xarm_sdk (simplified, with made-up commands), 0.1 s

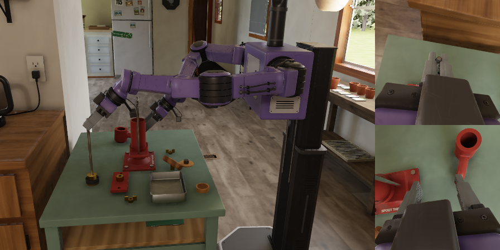R 565 -143 108, 71 6 -70, 8 -100 0, 66. L 733 185 229, 70 5 -71, 8 -100 0, 9. Base. Camera 453 1287 616, -5 -94 -33, -100 5 2
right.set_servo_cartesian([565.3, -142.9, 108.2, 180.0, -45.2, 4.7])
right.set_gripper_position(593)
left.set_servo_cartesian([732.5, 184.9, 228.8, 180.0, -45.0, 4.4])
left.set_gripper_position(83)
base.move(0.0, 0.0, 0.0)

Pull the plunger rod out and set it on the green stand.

right.set_servo_cartesian([565.0, -142.9, 108.4, 180.0, -45.2, 4.7])
left.set_servo_cartesian([731.7, 184.6, 228.6, 179.9, -45.0, 4.4])
left.set_gripper_position(328)
